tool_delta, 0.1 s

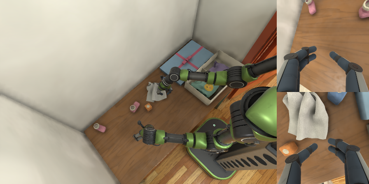R 25 1162 544, 0 100 0, 95 0 30, 27, tips 0 -22 146, 12 22 147, -12 21 147. L -170 1138 238, -59 80 3, 59 41 70, 34, tips 0 26 146, 12 -25 147, -12 -25 147. Base. Camera 1257, -13 89 43, 99 15 0

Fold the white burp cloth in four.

R500500508500500500501t500500500i500500500m500500500 L497503506500500500499t500500500i500500500m500499500 B500500500
